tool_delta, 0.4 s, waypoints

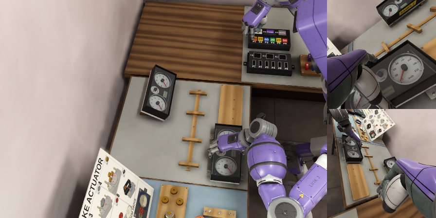R 289 973 1068, 0 100 0, -81 0 -59, 0, tips 21 45 81, 17 48 125, 6 43 74, -10 40 66. L 169 1201 692, 2 100 2, 98 -1 -18, 96, tips 16 11 122, 21 -110 121, 4 -105 125, -13 -105 121. Camera 1996, -5 80 60, 100 6 0

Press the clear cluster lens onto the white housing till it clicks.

R500500500t501501500i500500500m500500500r500500500 L500497497501500499500t500500499i500499499m500499500r500499500
